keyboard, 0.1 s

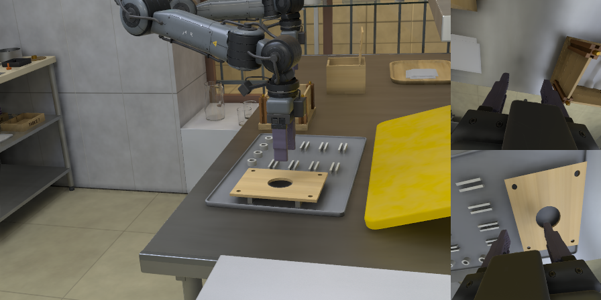R 99 436 1179, 0 100 0, -32 0 -95, 62. L 185 403 1832, 0 100 -1, -26 0 -97, 58. Base. Camera 523, -2 34 94, 100 7 0

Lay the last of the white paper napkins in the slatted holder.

L> d5 w24
